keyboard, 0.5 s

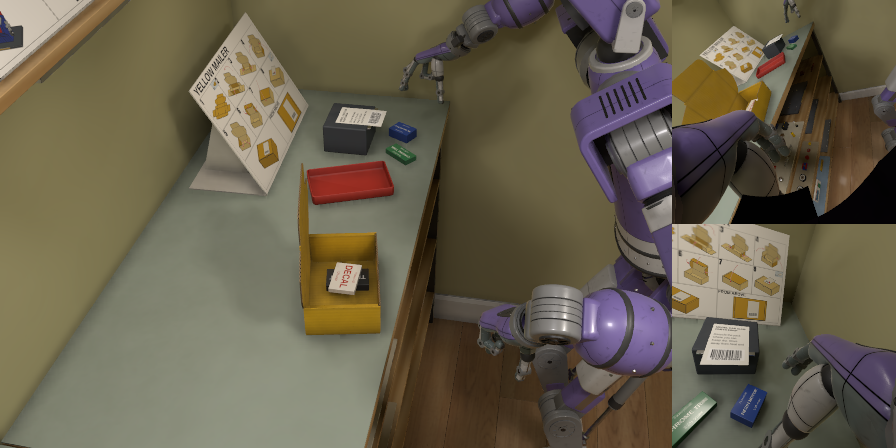R 176 987 1797, -21 95 -23, -76 -1 65, 96, tips 15 -9 124, 24 103 125, 6 102 125, -10 40 66. L 234 970 888, 0 100 0, 43 0 -90, 54, tips 15 -13 124, 24 -81 125, 6 -81 126, -10 -40 66. Base. Camera 1921, -2 61 79, 100 4 0

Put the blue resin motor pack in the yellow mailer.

R> a13 f26 s3 e1 x15 thumb 0 10 0 index 0 -10 0 middle 0 -9 0
